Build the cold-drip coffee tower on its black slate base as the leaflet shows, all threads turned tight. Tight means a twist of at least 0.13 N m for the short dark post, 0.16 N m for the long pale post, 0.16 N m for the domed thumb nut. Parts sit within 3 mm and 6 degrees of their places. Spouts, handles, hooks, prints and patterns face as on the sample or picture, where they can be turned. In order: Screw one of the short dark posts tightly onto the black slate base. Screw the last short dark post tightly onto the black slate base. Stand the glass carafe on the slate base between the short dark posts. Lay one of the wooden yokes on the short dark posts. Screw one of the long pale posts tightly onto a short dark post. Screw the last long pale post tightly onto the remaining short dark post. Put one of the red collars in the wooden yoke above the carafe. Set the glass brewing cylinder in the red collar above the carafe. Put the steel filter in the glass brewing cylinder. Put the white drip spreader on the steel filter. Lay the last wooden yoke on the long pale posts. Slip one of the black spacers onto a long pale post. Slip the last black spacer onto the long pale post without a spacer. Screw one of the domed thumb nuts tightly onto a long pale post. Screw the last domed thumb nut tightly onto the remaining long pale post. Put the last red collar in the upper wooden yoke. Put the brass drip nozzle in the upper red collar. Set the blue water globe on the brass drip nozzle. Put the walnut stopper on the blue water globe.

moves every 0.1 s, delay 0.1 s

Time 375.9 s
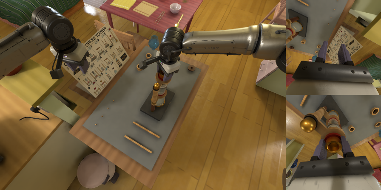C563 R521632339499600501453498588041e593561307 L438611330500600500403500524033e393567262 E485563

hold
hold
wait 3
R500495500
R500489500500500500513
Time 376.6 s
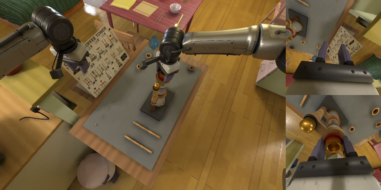C563 R521632339499600501453498588051e593561308 L438610330500600500403500524033e393567262 E485563

R499481503
R497478507
R492480519500499500500
R488486532500497499500
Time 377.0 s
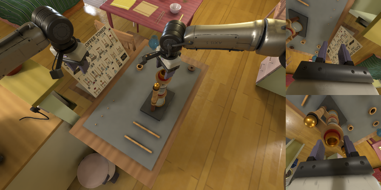C563 R520625340499600501453498588060e593558307 L438610330500600500403500524033e393567262 E485563

R483493543500496499500e465502510
R481500549500496500500e457506511
R482510546500496500500
R485520538500497500500
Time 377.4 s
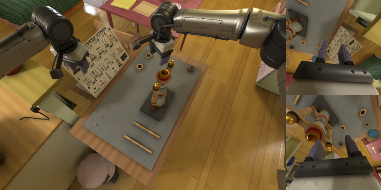C563 R513621357499600501448499586064e579558311 L438610330500600500403500524033e393567262 E485563

R490534526500498500500
R494545515
R498553506
R500554502
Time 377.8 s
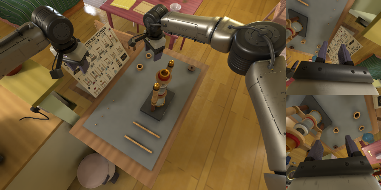C563 R509634369499600500446500584064e565569313 L438610330500600500403500524033e393567262 E485563

R501549500
R500540500
R500528500
R500517500
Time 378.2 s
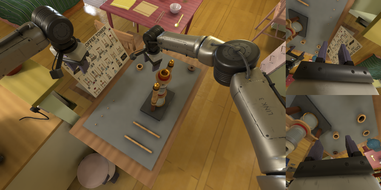C563 R509655369499600500446500584064e561581312 L438610330500600500403500524033e393567262 E485563

R500508500
hold
hold
hold
